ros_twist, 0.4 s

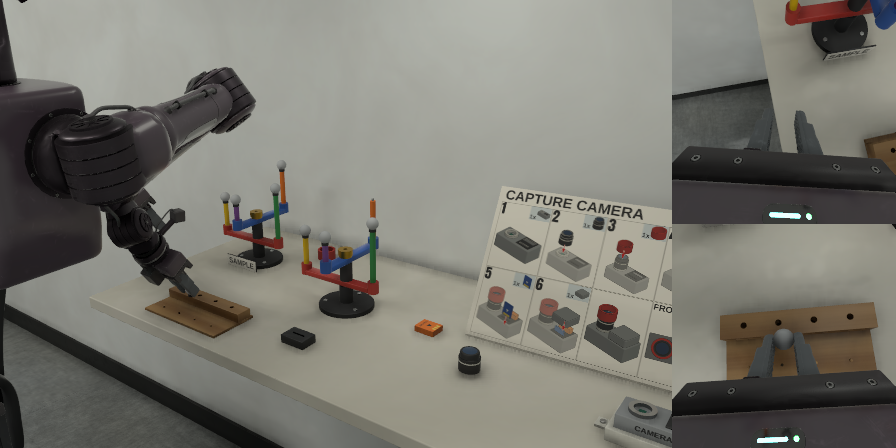R 396 39 908, 57 0 -82, -1 -100 0, 22. L 524 286 964, 51 -15 -85, -28 -96 1, 25. Base. Camera -416 -997 1483, 74 58 -33, 61 -79 -3

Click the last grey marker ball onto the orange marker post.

right_twist: {linear: {x: 0.132, y: -0.130, z: 0.145}, angular: {x: 0.00, y: 0.00, z: 0.07}}
right_gripper: {position: 0.000}
left_twist: {linear: {x: 0.000, y: -0.001, z: 0.000}, angular: {x: 0.00, y: 0.00, z: 0.00}}
left_gripper: {position: 0.025}
cmd_vel: {linear: {x: 0.000, y: 0.000}, angular: {z: 0.000}}
